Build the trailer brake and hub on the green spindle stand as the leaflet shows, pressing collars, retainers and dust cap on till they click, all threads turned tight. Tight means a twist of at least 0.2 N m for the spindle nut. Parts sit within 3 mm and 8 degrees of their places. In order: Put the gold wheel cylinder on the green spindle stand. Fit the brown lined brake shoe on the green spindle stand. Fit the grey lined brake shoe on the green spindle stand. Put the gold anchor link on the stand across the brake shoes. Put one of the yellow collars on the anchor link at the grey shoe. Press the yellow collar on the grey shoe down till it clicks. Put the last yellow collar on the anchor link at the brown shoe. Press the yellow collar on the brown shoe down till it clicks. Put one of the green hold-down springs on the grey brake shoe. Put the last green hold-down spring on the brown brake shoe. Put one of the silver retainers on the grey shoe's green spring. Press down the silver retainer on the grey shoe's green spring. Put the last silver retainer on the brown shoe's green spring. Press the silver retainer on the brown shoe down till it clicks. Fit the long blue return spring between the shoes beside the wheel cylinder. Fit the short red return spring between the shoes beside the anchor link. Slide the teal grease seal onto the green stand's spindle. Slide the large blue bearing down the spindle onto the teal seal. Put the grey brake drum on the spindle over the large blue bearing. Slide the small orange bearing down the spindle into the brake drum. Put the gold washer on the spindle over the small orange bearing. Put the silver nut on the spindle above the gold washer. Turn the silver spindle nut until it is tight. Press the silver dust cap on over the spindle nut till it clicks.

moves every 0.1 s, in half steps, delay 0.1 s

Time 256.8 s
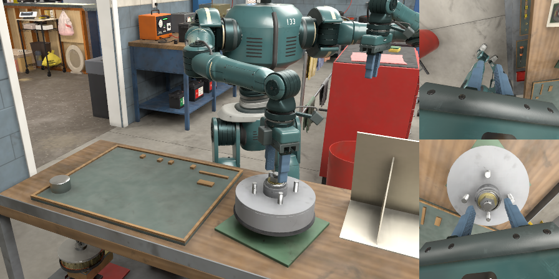C523 R539606453499600500530500405061e493551511 L627572548500600500426500432022e682543592

R416494526
R399512532
R397516532
R399518532500502500500
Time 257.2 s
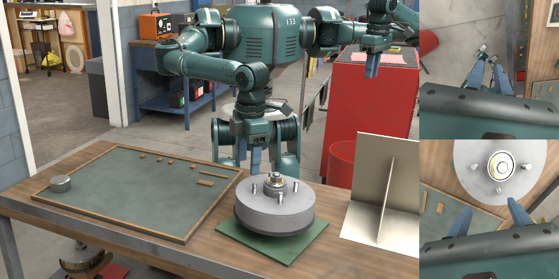C523 R521605458499600500530500405069e473550513 L626572548500600500426500432022e682543592

R399518532
R401518531
R399518532
R399518532
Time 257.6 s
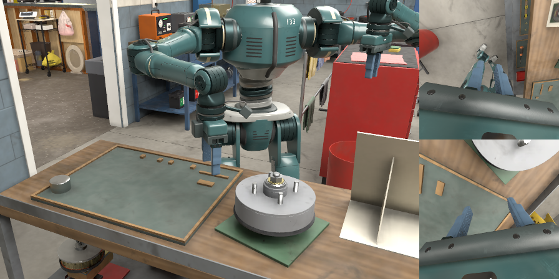C523 R499609465499600500530500404069e453552522 L627572548500600500426500432022e682543592

R399516532
R401516531500502500500
R401518531
R399518532
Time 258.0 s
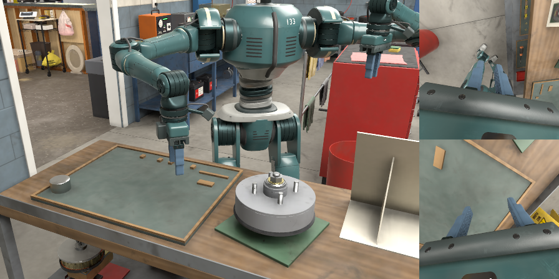C523 R476613472500600500529500404069e438552534 L627572548500600500426500432022e682543592

R399518530
R399516530
R397516532500502502500
R397516532
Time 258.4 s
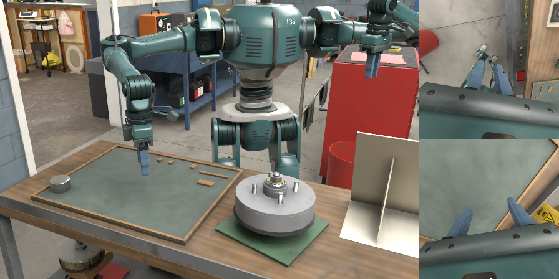C523 R454616479500600500528500404069e428552547 L627572548500600500426500432022e682543592

R399518532
R399518532
R399516532
R399516532500502500500
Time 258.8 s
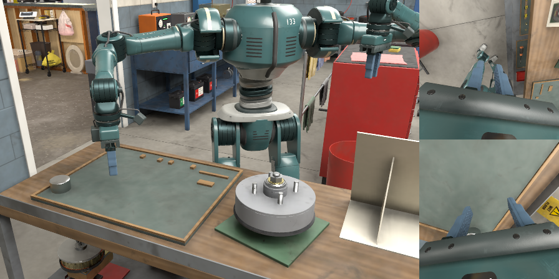C523 R432620486500600500528500404069e422550558 L627572548500600500426500432022e682543592

R399516532
R399518532
R399518532
R401516529
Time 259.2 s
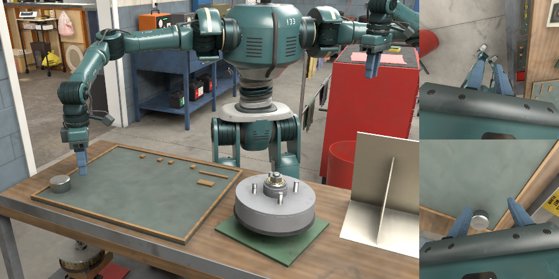C523 R409624492500600500527500404069e419549564 L627572548500600500426500432022e682543592

R407516529498502502500
R432520522
R459524515500500502500
R480516504
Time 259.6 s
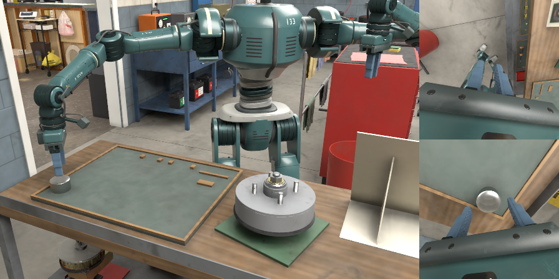C523 R392629498500600499526499403069e419550565 L626572548500600500426500432022e682543592

hold
hold
hold
hold
R502520498
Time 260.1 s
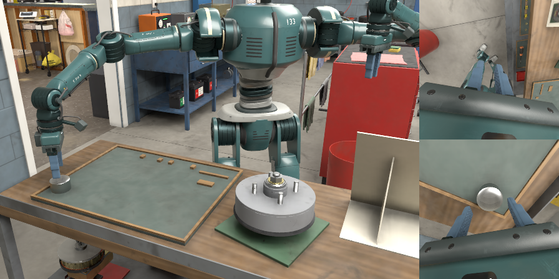C523 R390630498500600500526500404069e420550564 L627572548500600500426500432022e682543592

R504538498
R504544498
R500542500
R500534500
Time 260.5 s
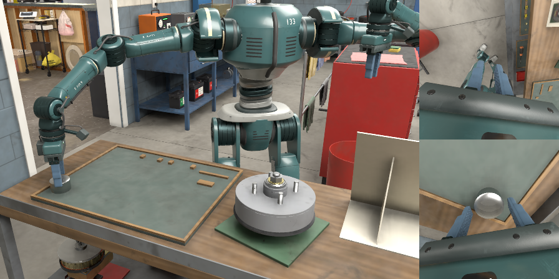C523 R391638498500600500526500404069e421553561 L627572548500600500426500432022e682543592

R500524500
R500512500
hold
hold
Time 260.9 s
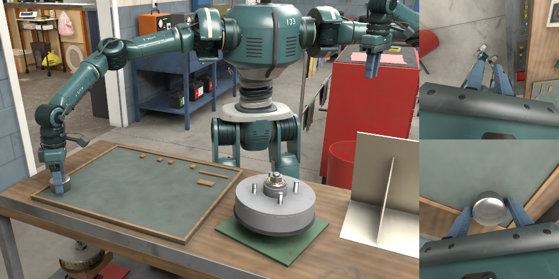C523 R391642498500600500526500404069e422555559 L627572548500600500426500432022e682543592

R500500500502500500460
R500500500502500500460
R500500500500500500460
R500498500498500500460
R500498500500500500490
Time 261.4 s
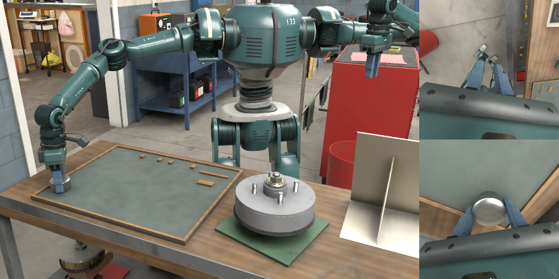C523 R391642498500600500526500404056e422556559 L627572548500600500426500432022e682543592

R500500500500500500490
R504498498500500500490
R516480496
R535464490
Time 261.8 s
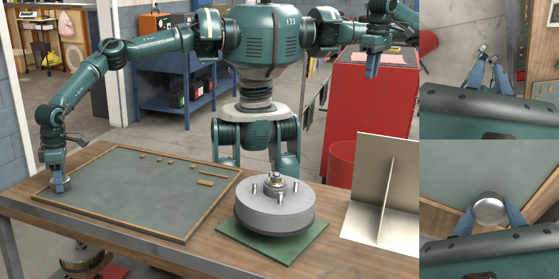C523 R391642498500600500526500404056e422555559 L627572548500600500426500432022e682543592

R562462481500498500500
R587470472
R599474469500498498500
R601476468
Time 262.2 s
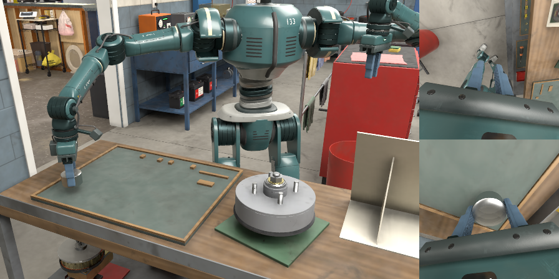C523 R404635494499600500527500404056e420552562 L627572548500600500426500432022e682543592

R599474469
R599474469e507496477
R599476469502498500500
R601474468
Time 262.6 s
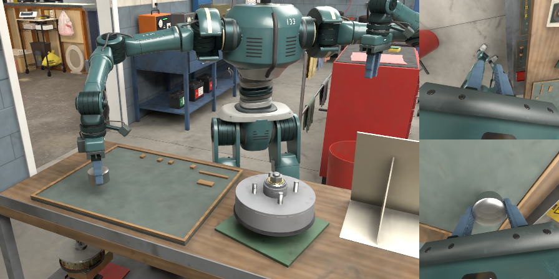C523 R426629487499600500528500404056e421551559 L627572548500600500426500432022e682543592

R599476471500498498500
R599476471
R599474469500498500500
R599474469
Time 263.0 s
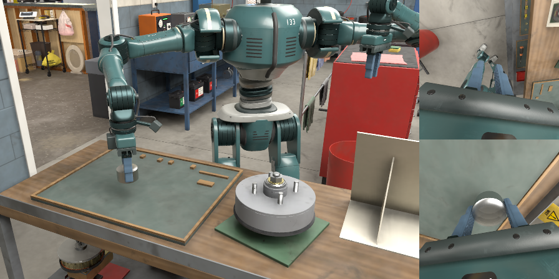C523 R448623480500600500529500404056e425552551 L626572548500600500426500432022e682543592

R599474469
R599474471500498498500
R599474471e546496444
R599474469
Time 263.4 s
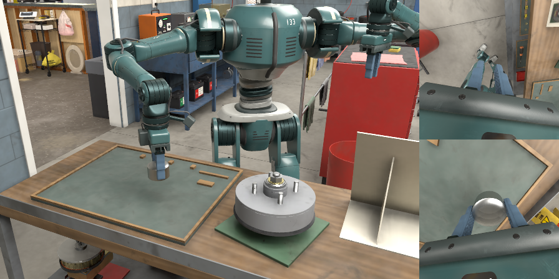C523 R470617474499600500531500405056e433554539 L627572548500600500426500432022e682543592

R599476469500498500500
R599476469
R599474469
R597474471
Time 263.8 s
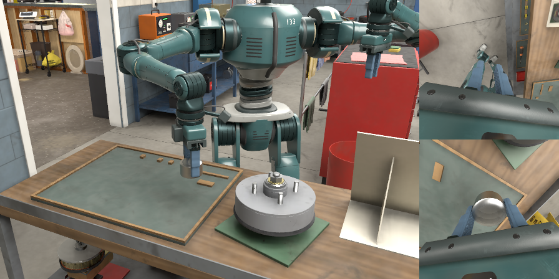C523 R492612467499600500532500405056e446553527 L627572548500600500426500432022e682543592

R597474471500498500500
R599472469
R599474469500498500500
R599474469
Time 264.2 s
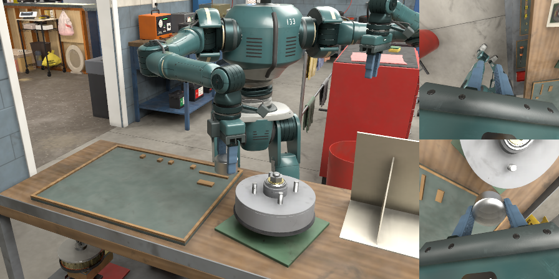C523 R514606460499600500532501405056e464551517 L627572548500600500426500432022e682543592

R595474471
R589478472498498500500
R568492478
R543506487
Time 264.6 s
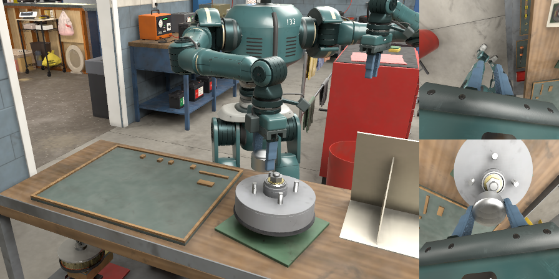C523 R535600454499600500533501406056e486548511 L627572548500600500426500432022e682543592

R519506492
hold
R498500500
hold
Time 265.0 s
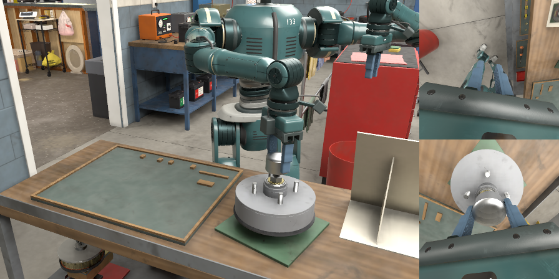C523 R541601452499600500534500406056e494548511 L627572548500600500426500432022e682543592

R500502502
R498508504502500498500
R497518506
R499528506
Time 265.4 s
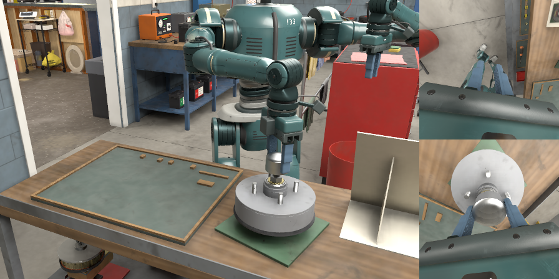C523 R541602452499600500534500406056e493549511 L627572548500600500426500432022e682543592

R500536504500498500500
R500534500
R500530500
R500524500
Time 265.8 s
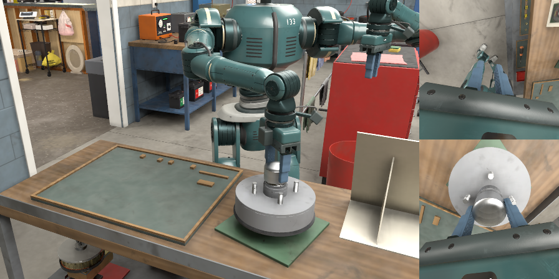C523 R540609453500600501535500406056e492552511 L627572548500600500426500432022e682543592

R498522502
R498526502
R498532502
R498534502
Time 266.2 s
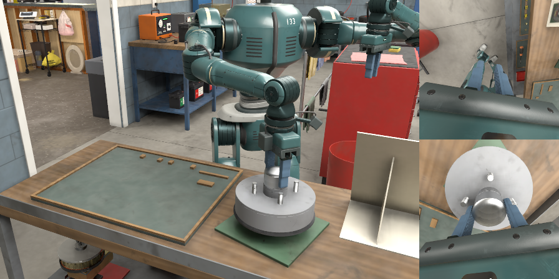C523 R540611453500600500535500406056e493554511 L627572548500600500426500432022e682543592

hold
hold
R498514502
R498498502502500500500
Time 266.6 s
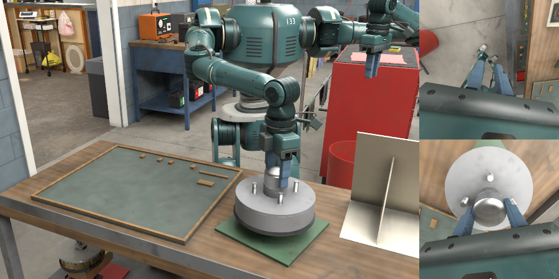C523 R541611453500600500534500406056e493554511 L627572549500600500426500432022e682543592

R498496502
R498494502
hold
hold
R498498502
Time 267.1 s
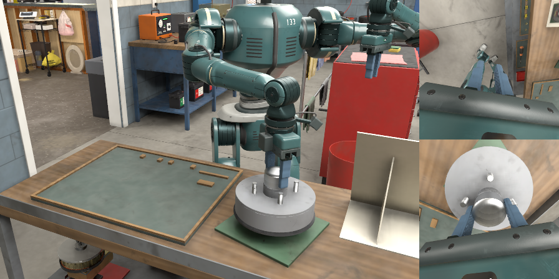C523 R541611453500600500534500406056e492554511 L627572548500600500426500432022e682543592

R498502502502500500513
hold
hold
hold
R500496500
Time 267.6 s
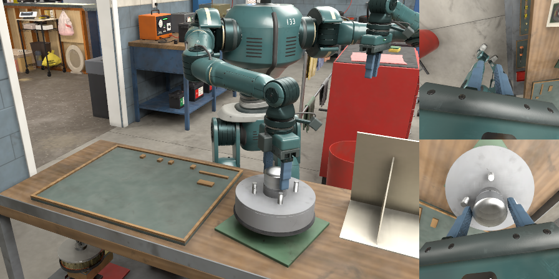C523 R540612453500600501534501406069e492554511 L626572548500600500426500432022e682543592

R500474500
R500448502
R502438516
R504440536
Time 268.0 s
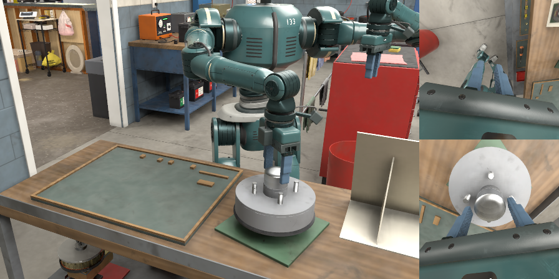C523 R540606453500600501534501406069e492551511 L627572548500600500426500432022e682543592

R504450554
R503462566
R503472562
R503478548
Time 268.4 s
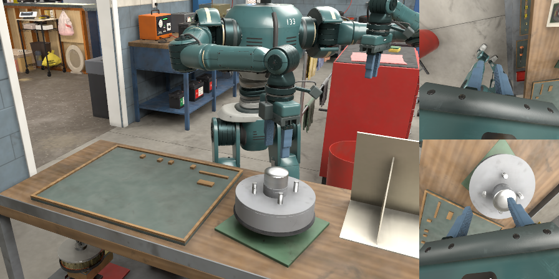C523 R541595464500600500535500406069e482547511 L627572548500600500426500432022e682543592

R501488526
hold
hold
hold
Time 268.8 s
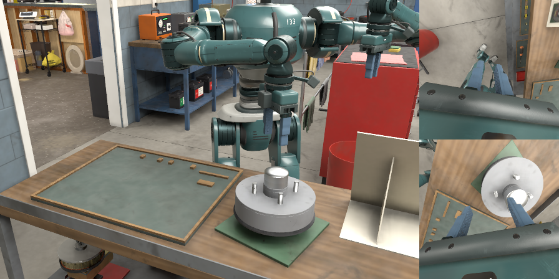C523 R541592471500600500534500406069e478546512 L627572548500600500426500432022e682543592

hold
hold
hold
hold
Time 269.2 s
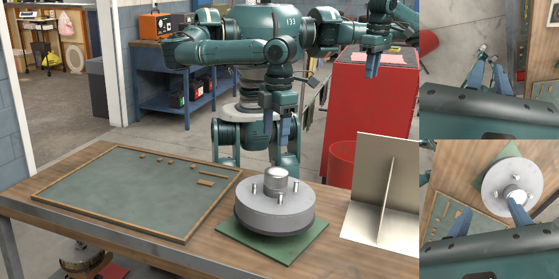C523 R541592471500600501534501406069e478546512 L627572548500600500426500432022e682543592

hold
hold
hold
hold
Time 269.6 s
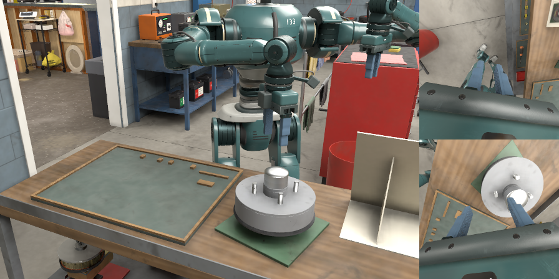C523 R541592471500600501534501406069e478546512 L627572548500600500426500432022e682543592

done
